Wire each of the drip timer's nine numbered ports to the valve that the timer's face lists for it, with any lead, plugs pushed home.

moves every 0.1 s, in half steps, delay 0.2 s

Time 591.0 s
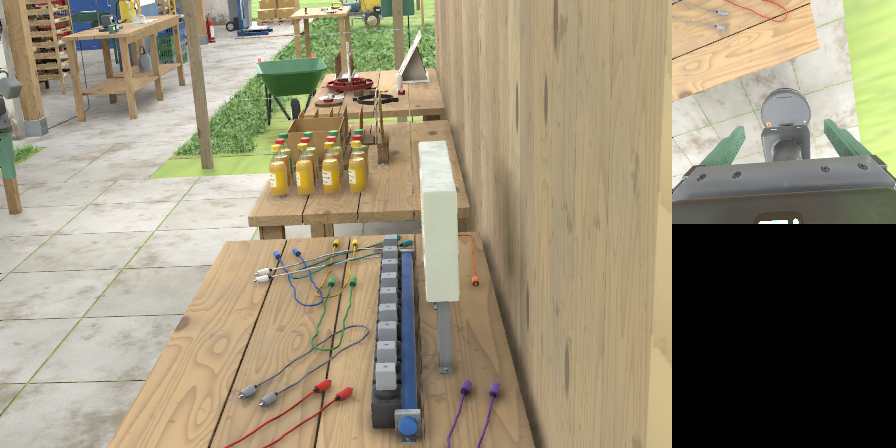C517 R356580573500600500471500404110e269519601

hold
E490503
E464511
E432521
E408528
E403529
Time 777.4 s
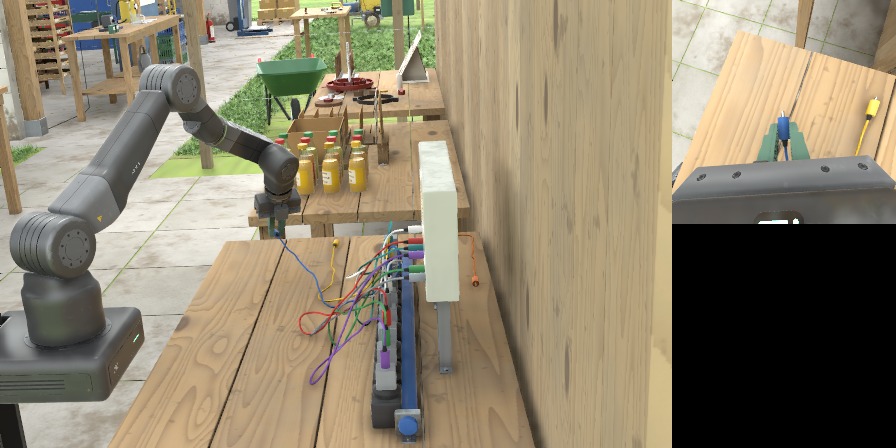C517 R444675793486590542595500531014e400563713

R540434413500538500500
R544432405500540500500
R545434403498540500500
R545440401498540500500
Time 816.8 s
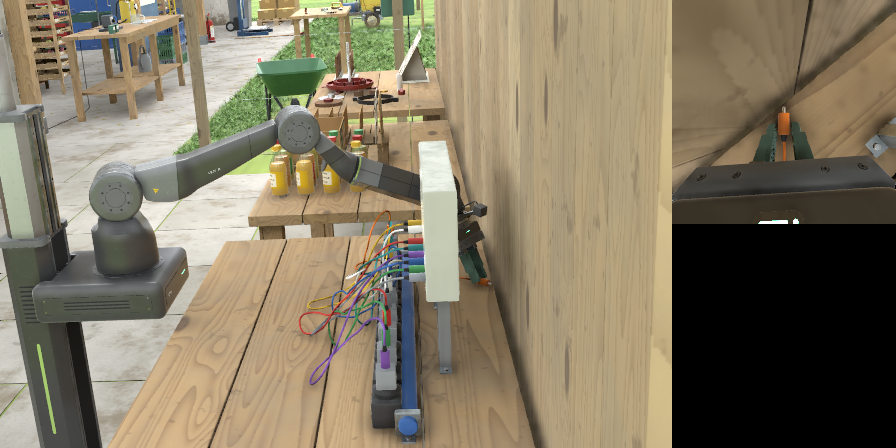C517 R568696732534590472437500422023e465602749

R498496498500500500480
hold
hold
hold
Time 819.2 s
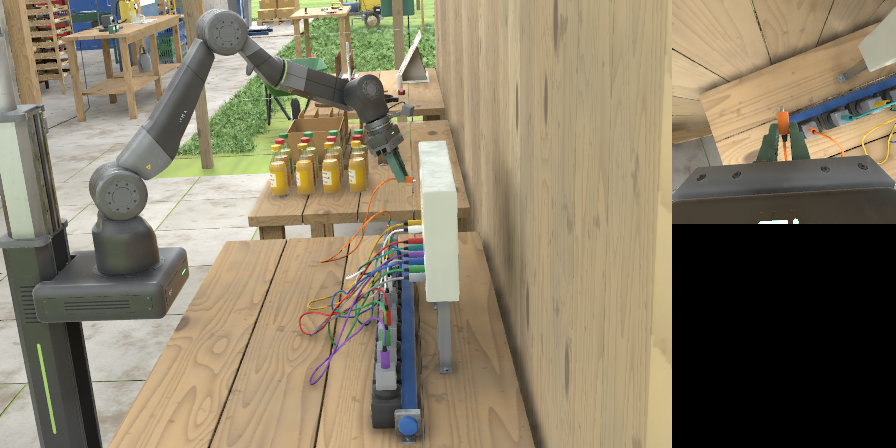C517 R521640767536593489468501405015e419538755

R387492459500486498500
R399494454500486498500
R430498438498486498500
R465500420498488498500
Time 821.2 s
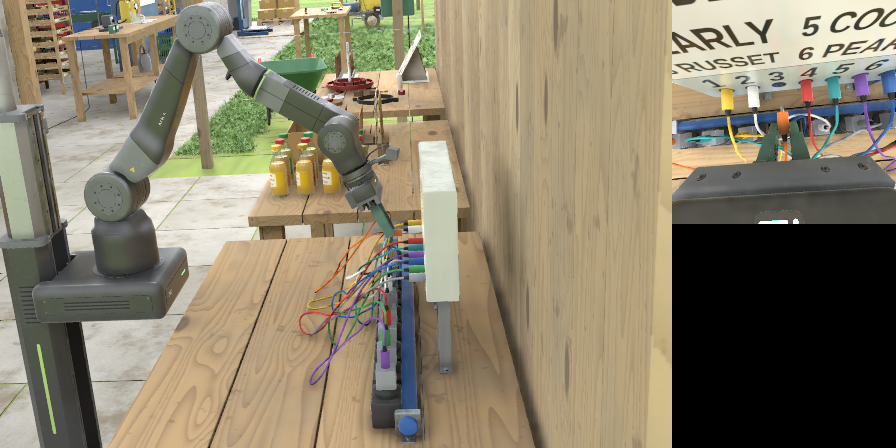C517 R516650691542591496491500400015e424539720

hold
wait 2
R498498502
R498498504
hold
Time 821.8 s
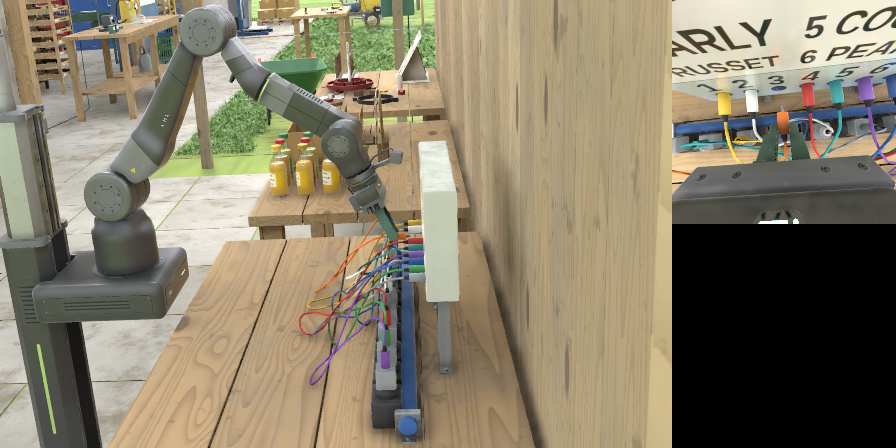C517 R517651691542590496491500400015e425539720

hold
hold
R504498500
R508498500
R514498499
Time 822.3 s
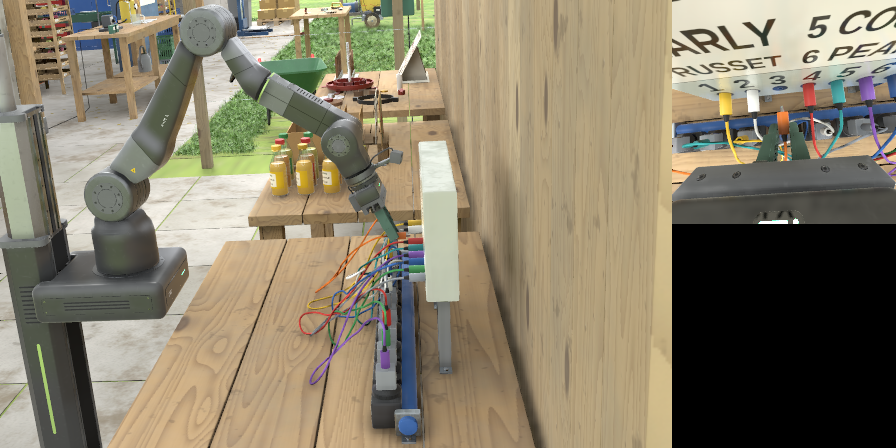C517 R517650691543590496491500400015e425540720

R520496499500500502500
R522498501
R518500501
R516498499500500498500
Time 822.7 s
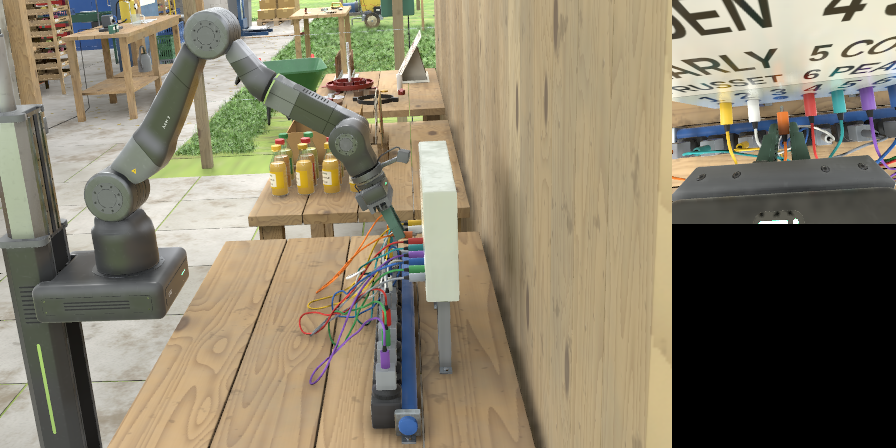C517 R522650691541591496491500400015e428542720

R518496499
R518498499
R522498499
R522498499
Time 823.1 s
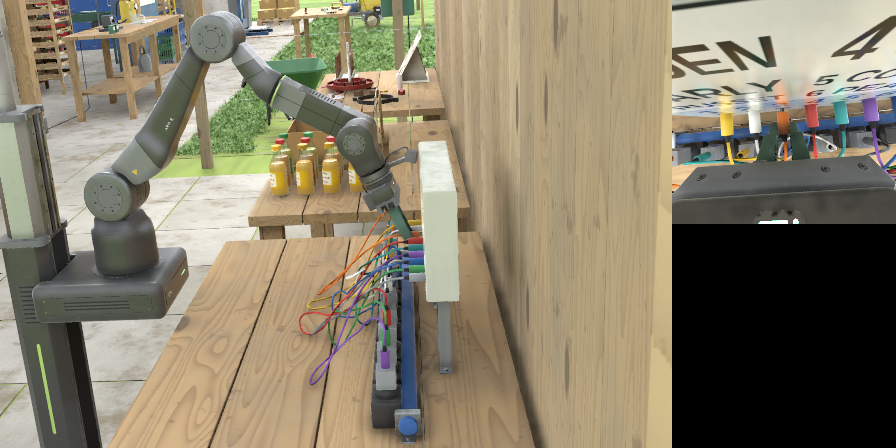C517 R525650690541591497491500400015e430544720

R520498499
R518498499
hold
hold
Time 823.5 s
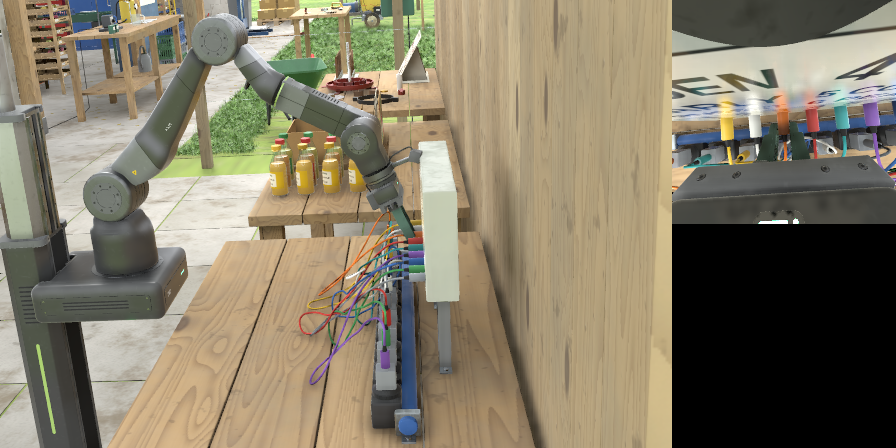C517 R526650690540592497492500400015e431545720

R506498500
R496498500
R494498500
hold
hold
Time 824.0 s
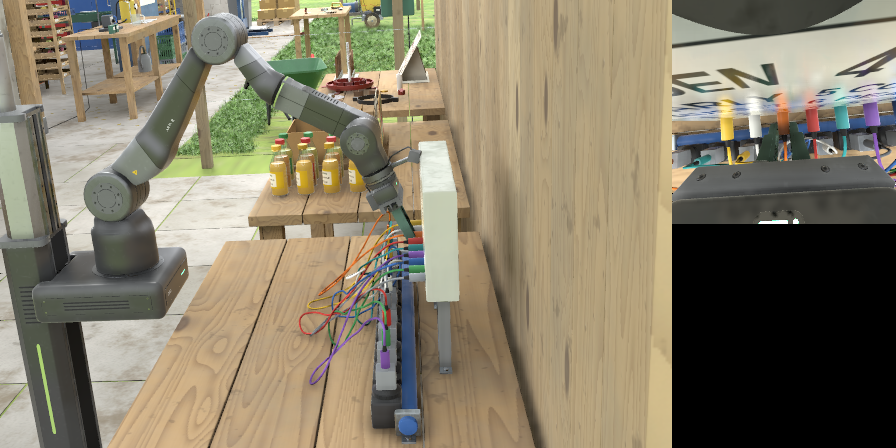C517 R526651690542591496491500400015e430544720

hold
R496496500500500500513
hold
hold
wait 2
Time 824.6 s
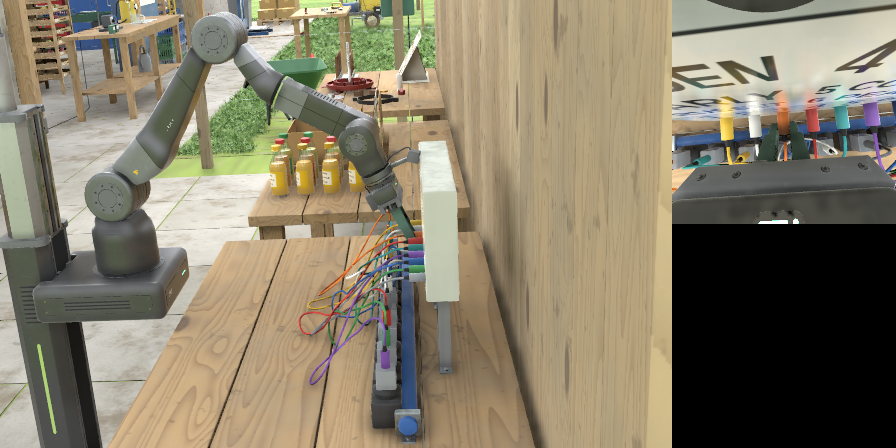C517 R526651690542591497492500400018e430543720

hold
R498500502
hold
hold
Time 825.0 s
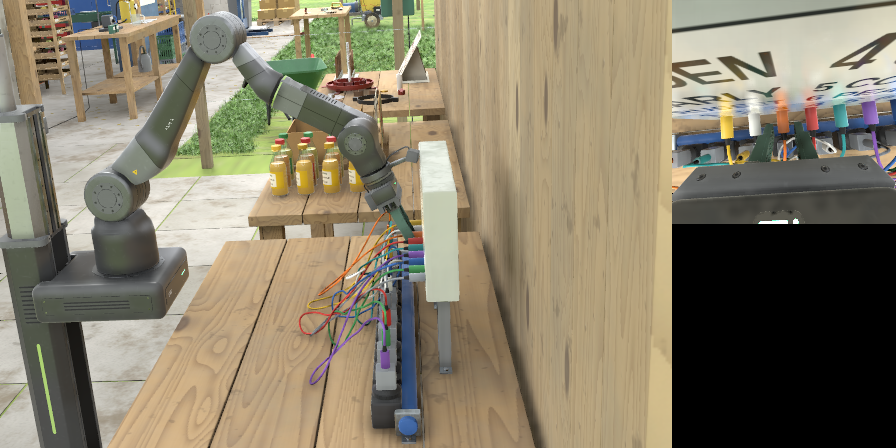C517 R525650690542591496491500400028e430543720

hold
R492484500
R484468501
R468442500
R453424493500500498500
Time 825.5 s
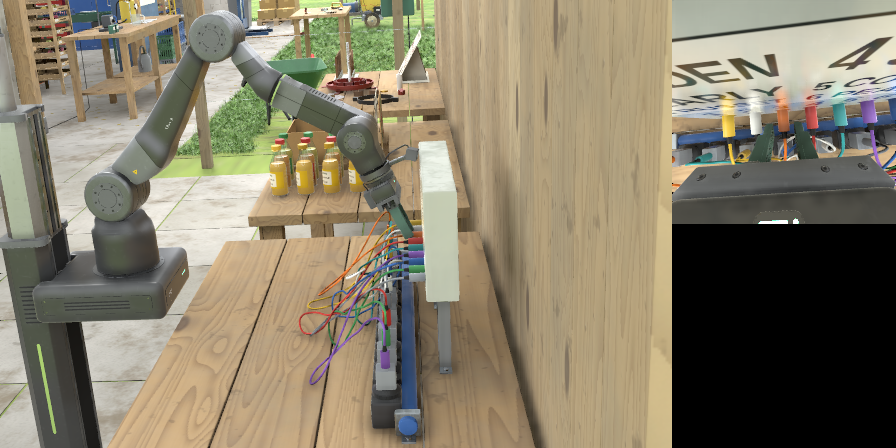C517 R524647690542591496491500400028e428541720

R434426474500500494500
R423438454499498490500
R425450450499498484500
R433456454499500482540
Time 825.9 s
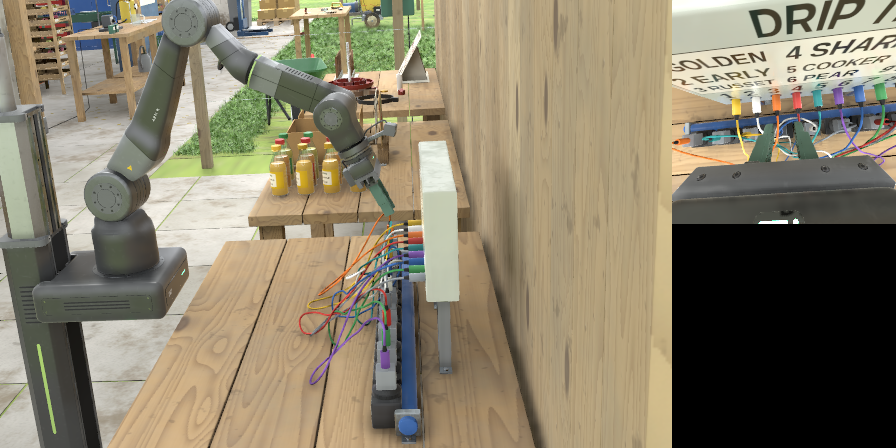C517 R511632685546589496492500400028e412531720

R433454452499500482540
R427448448499498482540
R421444445499498482540
R419444445497500486540
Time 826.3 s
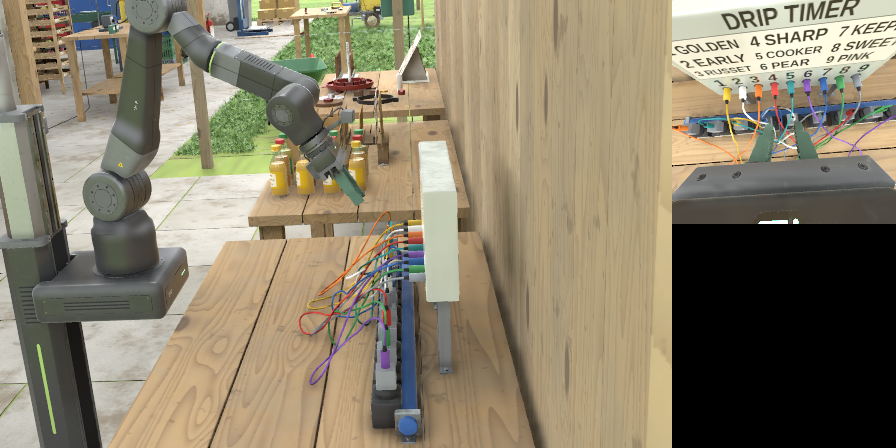C517 R496622674558581496493501400042e395524718

R416452443498500492540
R412460443500500496540
R410466443500500500540
R417470447500500500539
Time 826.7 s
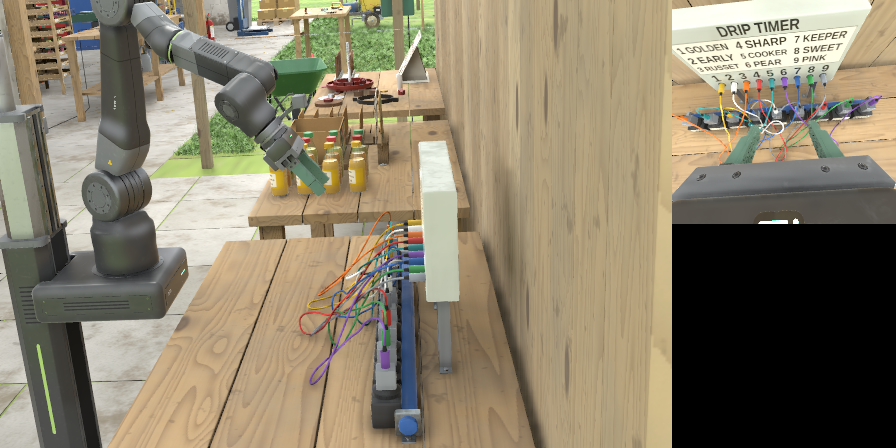C517 R478612661565576496493500400071e380521719

R442480461
R467488480500500502500
R488496493
hold
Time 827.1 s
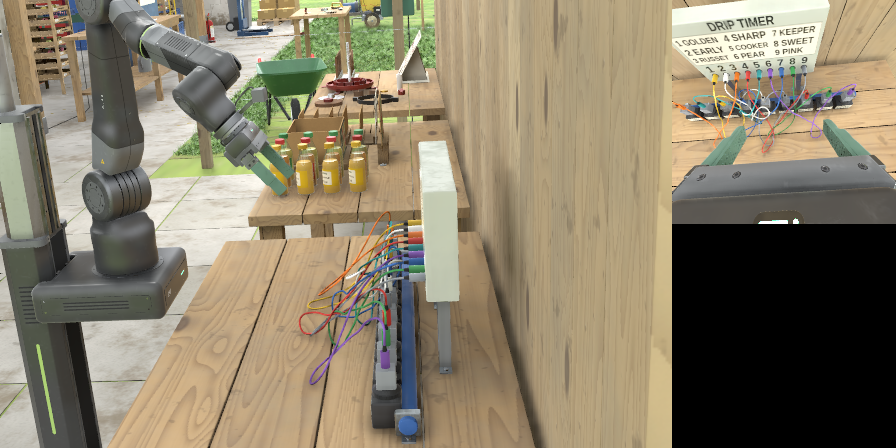C517 R464607653565576496494500400110e374520720

R500500502
hold
hold
hold
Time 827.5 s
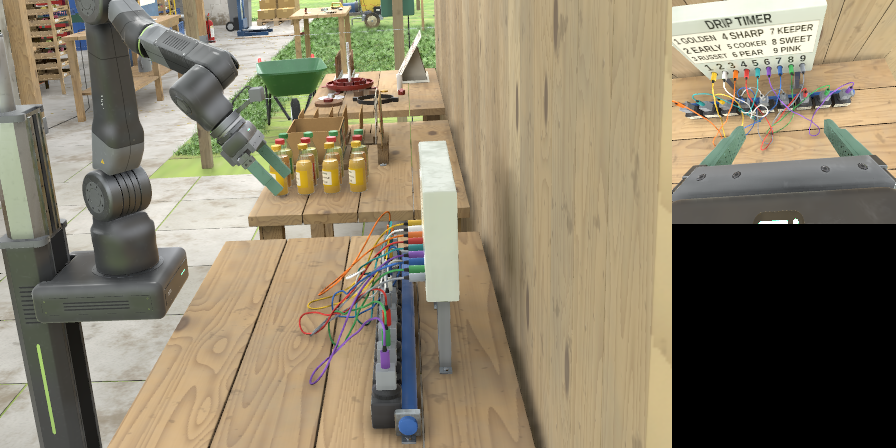C517 R464607652564577496493500400110e374520720

hold
hold
R500500502
hold
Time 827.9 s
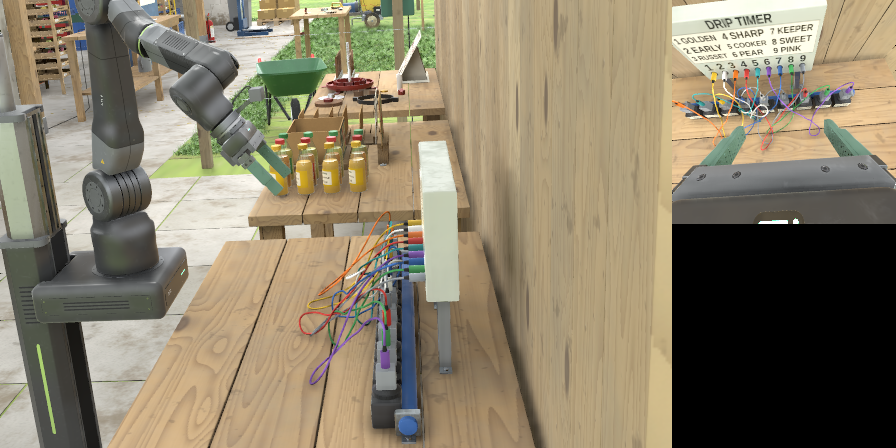C517 R464607652564577496493500400110e374520720

R500500502
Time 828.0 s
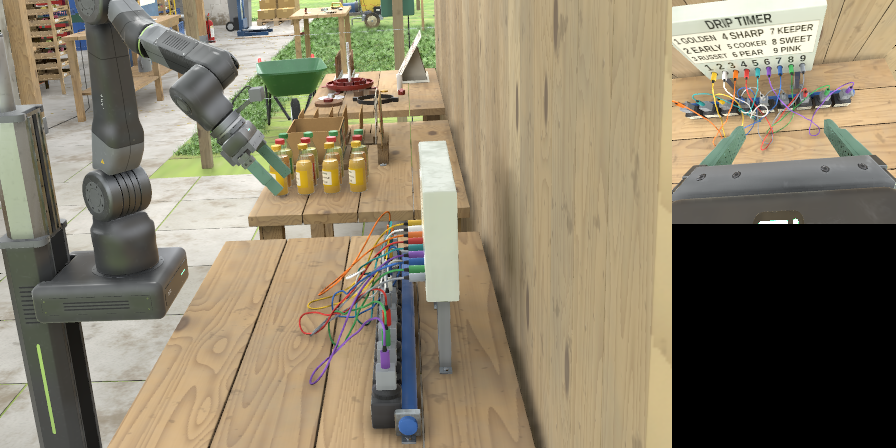C517 R464607652564577496493500400110e374520720

hold
hold
hold
hold
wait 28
done
